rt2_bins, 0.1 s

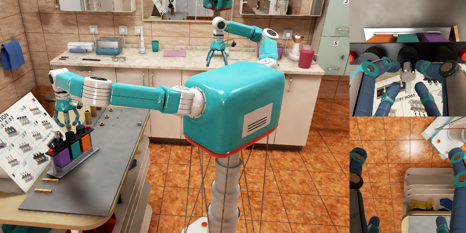R 391 -299 319, 0 0 -100, 0 100 0, 126, tips 0 -73 123, 72 0 123, 0 72 123, -72 0 123. L 433 583 211, 0 1 -100, -92 39 1, 33, tips 0 23 123, 23 0 123, 0 -23 123, -23 0 123. Base. Camera -766 980 868, 68 -57 -47, -64 -77 0

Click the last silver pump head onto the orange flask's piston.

0 128 128 128 128 128 128 0 128 128 128 128 128 128 128 128 128 128 128 128 130 118 136 128 128 119 188 128 128 128 128 128 128 128 128 128 128 128 128 128 128 128
